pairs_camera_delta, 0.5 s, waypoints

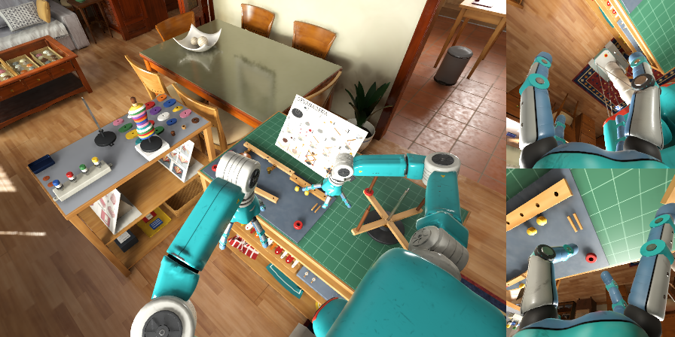R 300 127 1171, -12 65 75, -35 68 -64, 52, tips 0 -33 123, 96 0 109, 0 33 123, -96 0 109. L -24 146 721, 2 65 76, 68 -56 47, 126, tips 0 73 123, 73 0 123, 0 -73 123, -73 0 123. Base. Camera 1133, -2 -65 -76

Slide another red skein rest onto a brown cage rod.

R: position x=-101 y=+91 z=+44 rotation rx=-0.1 ry=+7.4 rz=-3.0 grip=-1 thumb thumb_x=+0 thumb_y=+0 thumb_z=+0 index index_x=+0 index_y=+0 index_z=+0 middle middle_x=+0 middle_y=+0 middle_z=+0 | L: position x=-1 y=+0 z=+0 | base forward=+0 left=+0 turn_left=+0.0
